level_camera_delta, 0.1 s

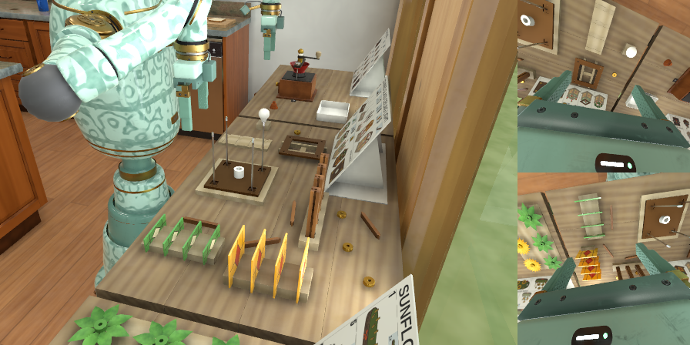R -127 327 791, 0 100 1, 15 -1 99, 110. L 46 329 1361, 2 100 0, 16 -1 99, 110. Base. Camera 1468, 1 51 86, 100 -3 0

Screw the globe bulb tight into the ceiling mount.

R500500501500500500500 L500500501500500500500 B509467525
